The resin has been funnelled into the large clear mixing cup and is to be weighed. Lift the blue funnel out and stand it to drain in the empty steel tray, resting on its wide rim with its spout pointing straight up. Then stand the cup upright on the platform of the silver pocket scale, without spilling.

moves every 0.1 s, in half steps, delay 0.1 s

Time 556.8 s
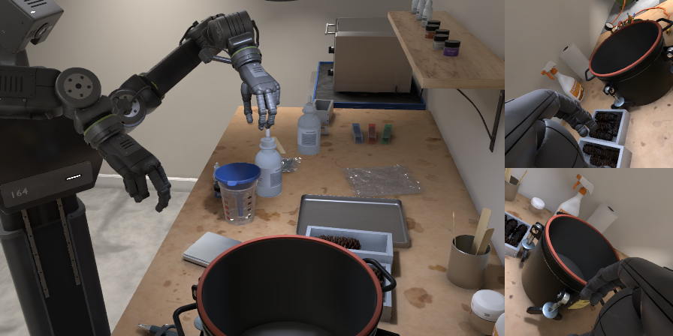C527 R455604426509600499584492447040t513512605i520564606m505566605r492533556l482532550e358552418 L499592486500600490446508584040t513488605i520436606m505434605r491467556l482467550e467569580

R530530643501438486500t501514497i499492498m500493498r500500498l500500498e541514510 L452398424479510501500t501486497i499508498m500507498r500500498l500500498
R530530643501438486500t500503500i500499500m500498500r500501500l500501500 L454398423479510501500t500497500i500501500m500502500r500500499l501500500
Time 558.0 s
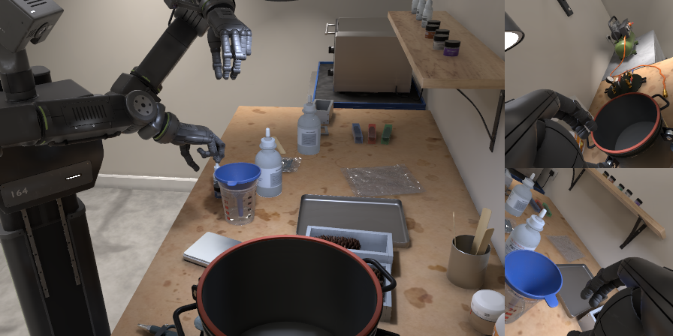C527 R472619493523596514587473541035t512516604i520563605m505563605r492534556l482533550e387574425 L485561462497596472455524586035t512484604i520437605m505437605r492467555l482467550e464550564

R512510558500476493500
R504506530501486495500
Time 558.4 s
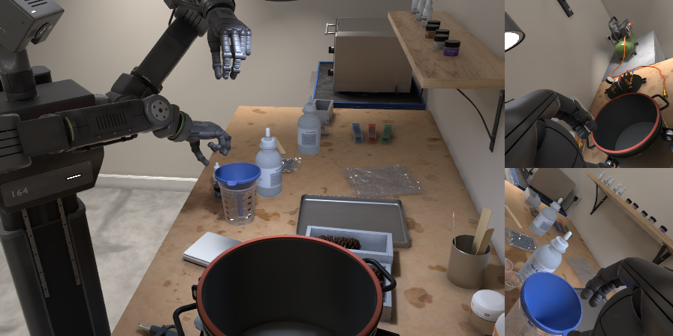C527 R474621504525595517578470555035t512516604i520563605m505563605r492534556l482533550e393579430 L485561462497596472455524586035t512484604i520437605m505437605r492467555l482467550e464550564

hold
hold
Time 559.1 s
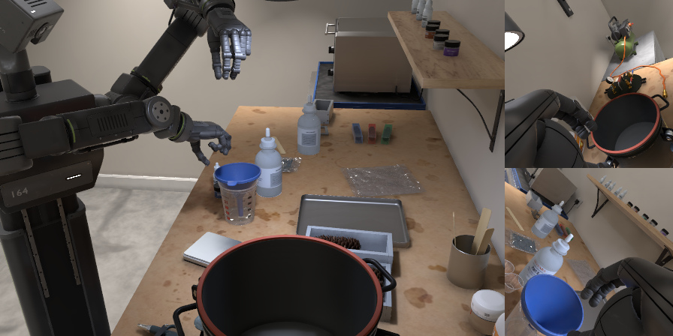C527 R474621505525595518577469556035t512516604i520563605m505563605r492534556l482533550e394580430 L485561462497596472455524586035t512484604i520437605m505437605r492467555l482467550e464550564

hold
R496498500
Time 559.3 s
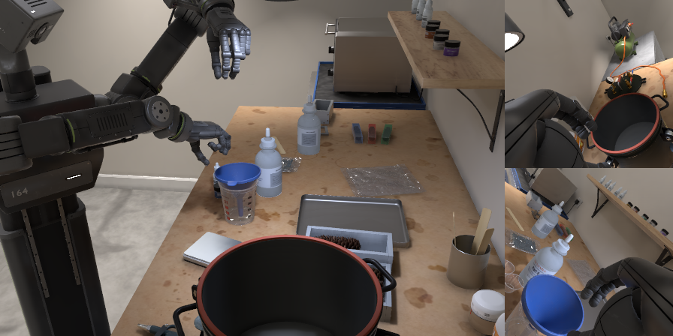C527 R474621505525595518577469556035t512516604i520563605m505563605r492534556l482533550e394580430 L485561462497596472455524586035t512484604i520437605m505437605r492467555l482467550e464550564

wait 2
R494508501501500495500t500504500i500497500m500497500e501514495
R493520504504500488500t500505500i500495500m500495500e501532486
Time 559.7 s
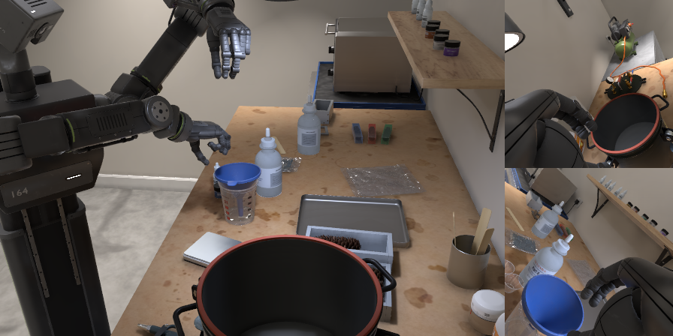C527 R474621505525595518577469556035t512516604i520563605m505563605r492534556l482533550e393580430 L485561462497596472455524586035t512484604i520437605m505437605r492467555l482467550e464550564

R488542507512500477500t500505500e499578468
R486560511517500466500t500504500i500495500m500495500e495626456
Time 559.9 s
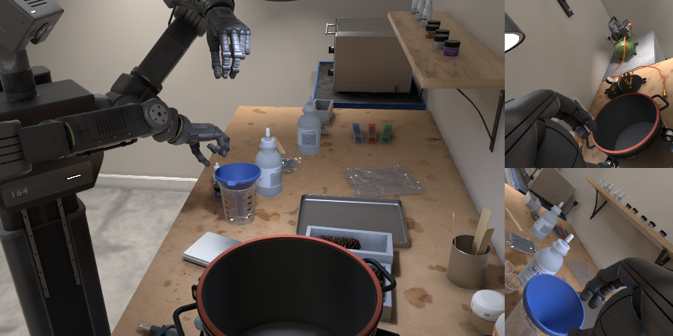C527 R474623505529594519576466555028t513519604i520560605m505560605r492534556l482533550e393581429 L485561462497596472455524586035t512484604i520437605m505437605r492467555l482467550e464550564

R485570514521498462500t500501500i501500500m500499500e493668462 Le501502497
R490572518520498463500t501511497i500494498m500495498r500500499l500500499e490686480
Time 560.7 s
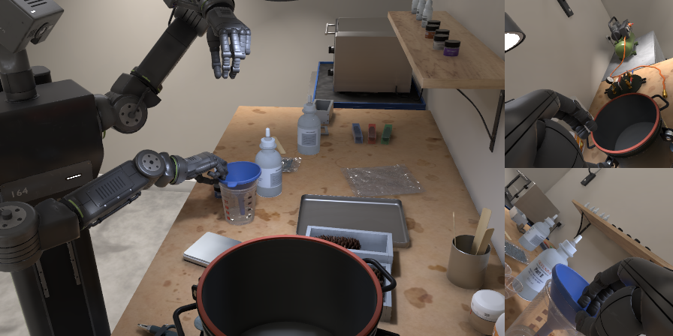C527 R475640510550581530564442550006t514533601i519552604m505551603r492533554l482533549e392620425 L485561462497596472455524586035t512484604i520437605m505437605r492467555l482467550e464550564

Rt499490503m500504502
Rm500504501r500500501l500500501
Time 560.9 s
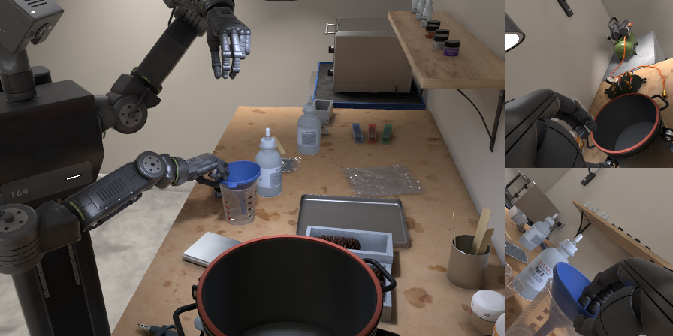C527 R475640510550581531564442550011t513529604i520553605m505553605r492534555l482533549e392621426 L485561462497596472455524586035t512484604i520437605m505437605r492467555l482467550e464550564

Rt500497500
hold
R497500499501500497500t500505500i500496500m500497500
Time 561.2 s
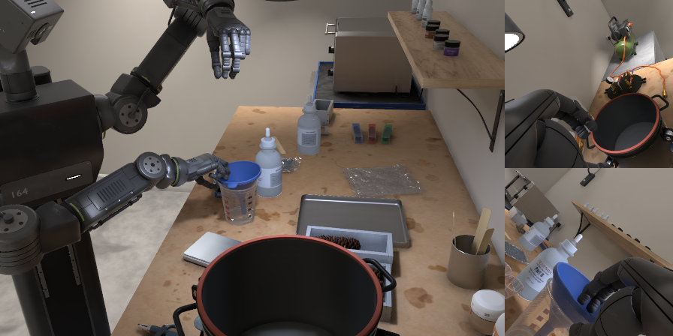C527 R475640510550581531564441550020t513523605i520555606m505555605r492534555l482533550e392622426 L485561462497596472455524586035t512484604i520437605m505437605r492467555l482467550e464550564

R499504498507500491500t500506500i500494500m500495500
R500508500512500486500t500506500i500493500
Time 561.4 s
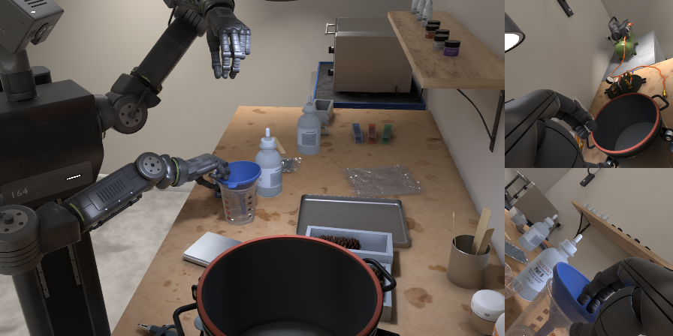C527 R475640510550580531564441550016t513525605i520553606m505554605r492534555l482533550e392622426 L485561462497596472455524586035t512484604i520437605m505437605r492467555l482467550e464550564

R500508500513500487500t500506500i500493500m500495500
Rt500505500i500493500m500495500
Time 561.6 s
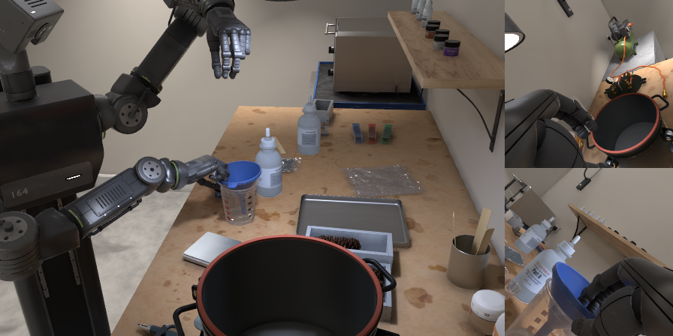C527 R476641510553577534561437547008t513529605i520549606m505551605r492534555l482533550e391625426 L485561462497596472455524586035t512484604i520437605m505437605r492467555l482467550e464550564

Rt500505500i500493499m500495500
Rt500505500i499497499m500495500
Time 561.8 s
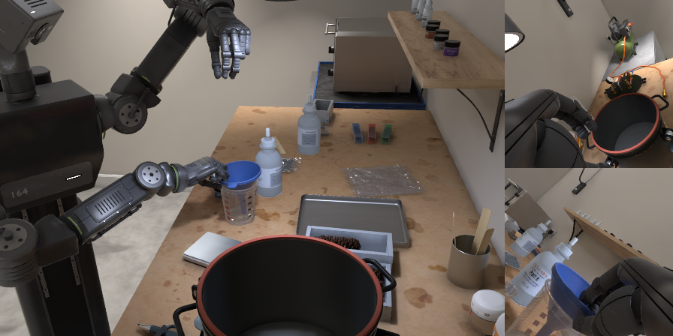C527 R476641510555575536560434546002t513532605i521546606m505547605r492534555l482533550e389629426 L485561462497596472455524586035t512484604i520437605m505437605r492467555l482467550e464550564

Rt500502499i499497499
Rt501509497i498494498m500498498
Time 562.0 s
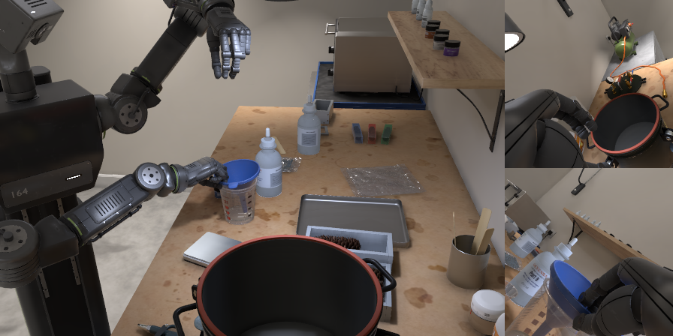C527 R476642510555575536560434546000t512532605i520545606m505545606r492534555l482533550e389630426 L485561462497596472455524586035t512484604i520437605m505437605r492467555l482467550e464550564

R496492500t502515494i498490497m499495497r500500498l500500498
R496484500t502520492i497489496m499493496l501500498
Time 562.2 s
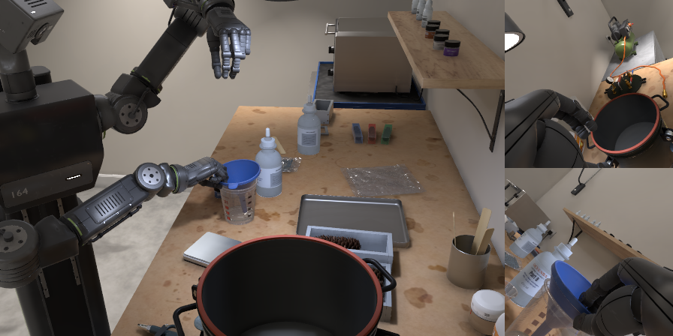C527 R476642510555575536560434546000t512532605i520544606m505545605r492534555l482533550e389630426 L485561462497596472455524586035t512484604i520437605m505437605r492467555l482467550e464550564

R496462500498500501500r500500497
R497438502498500504500i497490496l501500498
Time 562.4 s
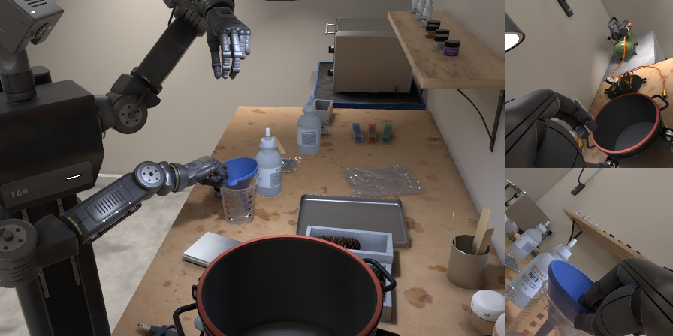C527 R476640510555575536560434546000t512533605i520543606m505545605r492533554l482533548e389629426 L485561462497596472455524586035t512484604i520437605m505437605r492467555l482467550e464550564

R496408500497500507500t504520492m500492496r500500498
R495388499497500511500r500500498l500500498
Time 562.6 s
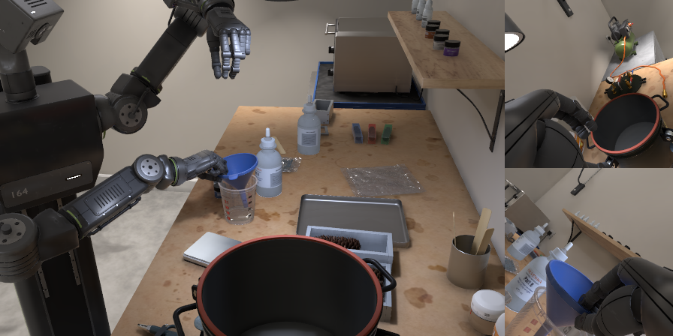C527 R476636510554576536561435546000t511533605i520542606m505545605r492533552l483533547e390626426 L485561462497596472455524586035t512484604i520437605m505437605r492467555l482467550e464550564

R495382491505500516500e512354481
R497388479513502522500r500500498l500500498e500350481 Le503498501
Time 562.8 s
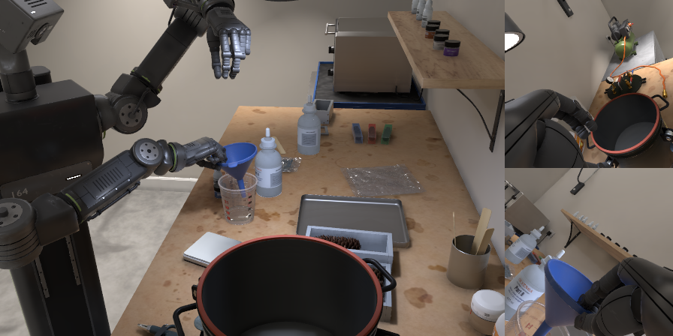C527 R476627509552578535563437546000t512533605i521542606m505545605r492533551l482533546e392618424 L485561462497596472455524586035t512484604i520437605m505437605r492467555l482467550e464550564

R498408462529502529500
R500430446543504537500r500500498l500501498
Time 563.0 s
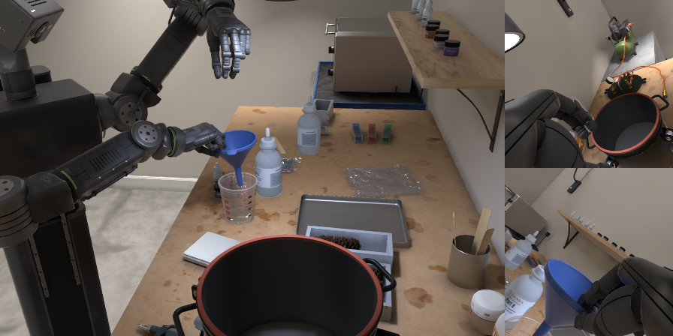C527 R476618508547580538567440544000t512533605i521542606m505545605r492533550l482533545e393606423 L485561462497596472455524586035t512484604i520437605m505437605r492467555l482467550e464550564

R501450432558504542500
R504462421566506544500e464478463
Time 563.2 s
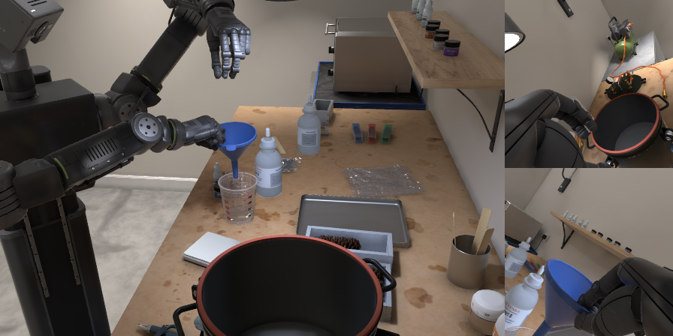C527 R475613504539579547573442536000t512533605i521542606m505545605r492533549l482534544e391597421 L485561462497596472455524586035t512484604i520437605m505437605r492467555l482467550e464550564

R505470415572508546500r500501499l500501499e465538461
R505476415573510545500e471590466
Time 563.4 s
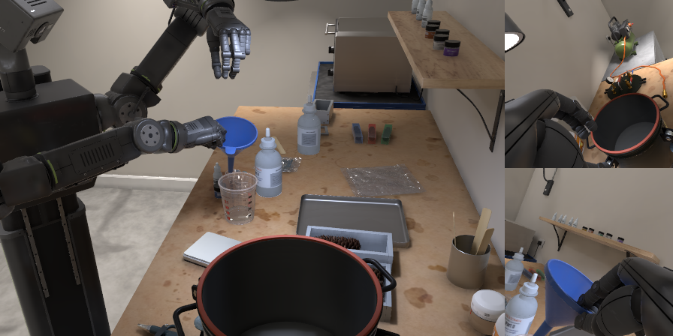C527 R476611498531574560581446525000t512533605i521542606m505545605r492533549l482534544e388593418 L485561462497596472455524586035t512484604i520437605m505437605r492467555l482467550e464550564

R502482417576508545500
R498488419576506545500
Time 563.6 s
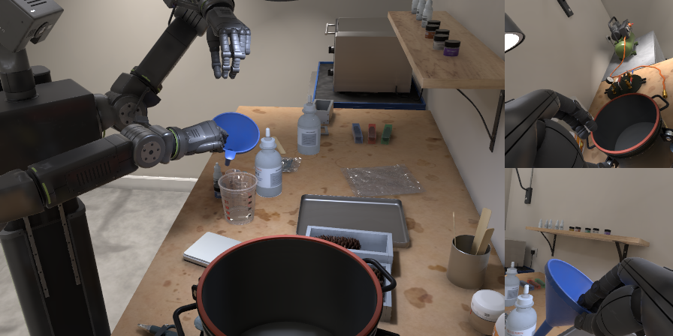C527 R476608492524564573587453512000t512533605i521542606m505545605r492534548l482535543e385598415 L485561462497596472455524586035t512484604i520437605m505437605r492467555l482467550e464550564

R497492420575506544500t504520492r499501499
R495492421575506544500
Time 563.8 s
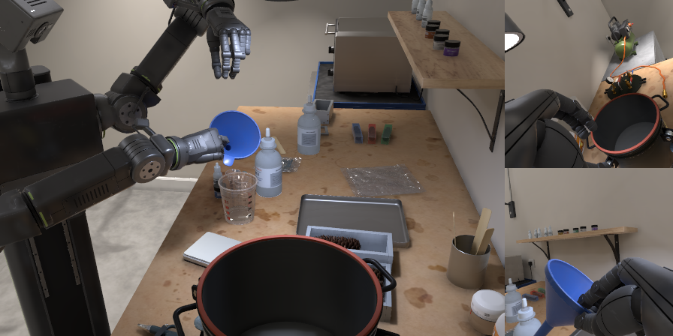C527 R476607486518550584593463502000t512533605i521542606m505545605r492534548l482535543e383608413 L485561462497596472455524586035t512484604i520437605m505437605r492467555l482467550e464550564

R494494424577506543500
R492494425577508543500
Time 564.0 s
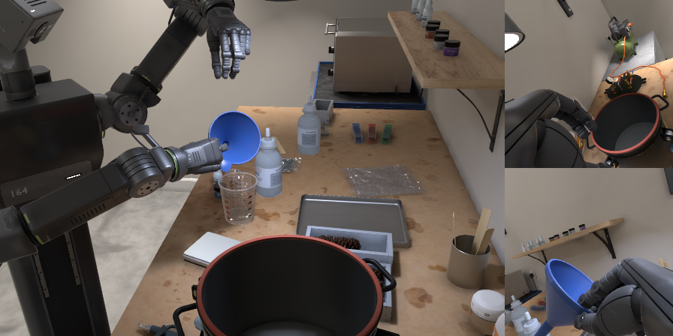C527 R476606480515534593597474494000t512533605i521542606m505545605r491535547l482535543e381615412 L485561462497596472455524586035t512484604i520437605m505437605r492467555l482467550e464550564

R492494428578508540500
R489494432578508540500e468552493
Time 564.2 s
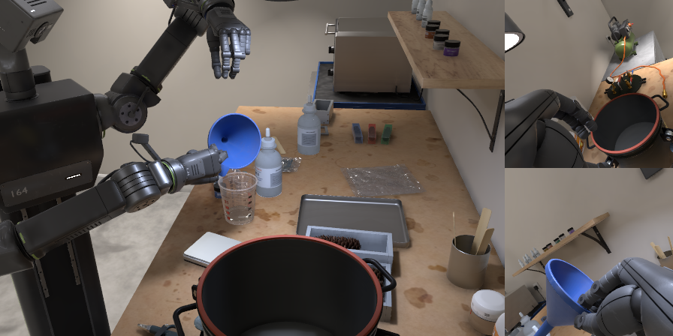C527 R476605474514516598599488488000t512533605i521542606m505545605r491535547l482535543e379621412 L485561462497596472455524586035t512484604i520437605m505437605r492467555l482467550e464550564

R489496434578506540500e468546493
R488494437579506539500e465542493
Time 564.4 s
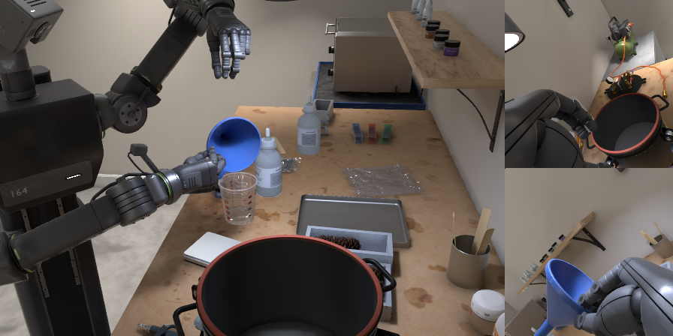C527 R475604469515497599599502485000t512533605i521542606m505545605r491535547l482535543e376625411 L485561462497596472455524586035t512484604i520437605m505437605r492467555l482467550e464550564

R487494440578508537500
R487494443578508537500t505520491r500501500
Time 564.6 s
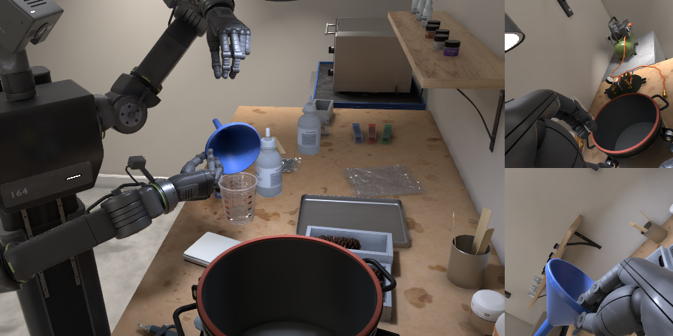C527 R475603464518478596598516485000t512533605i521542606m505545605r491535547l482535543e373628410 L485561462497596472455524586035t512484604i520437605m505437605r492467555l482467550e464550564

R485492444580508536500
R484490446582506535500
